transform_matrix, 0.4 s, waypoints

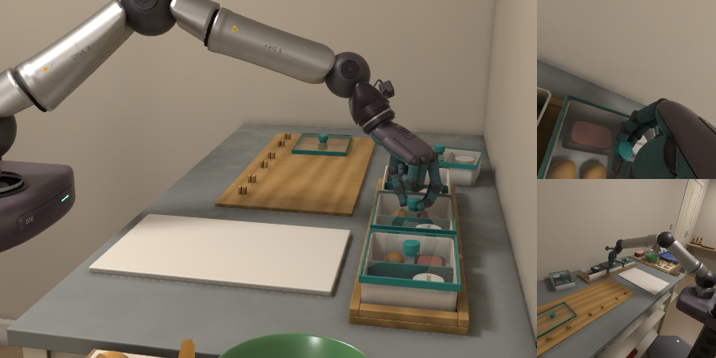R 777 130 930, 4 -2 -100, 94 -33 5, 17, tips 15 31 124, 24 63 125, 7 64 126, -10 41 58, -22 41 53. Base. Camera 792 -1044 1322, -21 93 -30, 98 22 0
matrix: 0.329 0.943 0.044 0.777 0.944 -0.329 -0.019 0.130 -0.003 0.048 -0.999 0.930; gripper: 0.017; thumb: 0.015 0.031 0.124; index: 0.024 0.063 0.125; middle: 0.007 0.064 0.126; ring: -0.010 0.041 0.058; little: -0.022 0.041 0.053
base: 0.000 0.000 0.000

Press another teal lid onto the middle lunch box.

matrix: 0.329 0.943 0.047 0.778 0.944 -0.329 -0.018 0.130 -0.002 0.051 -0.999 0.933; gripper: 0.002; thumb: 0.016 0.038 0.123; index: 0.023 0.060 0.125; middle: 0.006 0.059 0.124; little: -0.021 0.041 0.054
